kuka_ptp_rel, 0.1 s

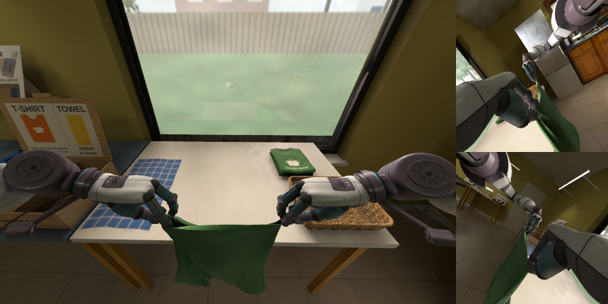R joints 80 84 -55 138 133 -39 -56, 443 -146 233, 4 47 -88, 10 87 48, 0, tips 16 49 153, 26 60 154, 7 60 155. L joints 90 84 -66 136 136 -40 -59, 450 152 230, 3 -47 -88, -7 88 -47, 0, tips 23 -49 153, 39 -61 155, 6 -61 154. Torso joints 413. Base. Head 0 35. Camera 233 0 582, 82 0 -57, 0 -100 0

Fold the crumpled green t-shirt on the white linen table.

R: PTP_REL {A1 -1.34, A2 -0.33, A3 -0.67, A4 -0.39, A5 -0.51, A6 0.70, A7 -1.47}
L: PTP_REL {A1 -1.34, A2 -0.29, A3 -0.57, A4 -0.32, A5 -0.43, A6 0.73, A7 -1.42}
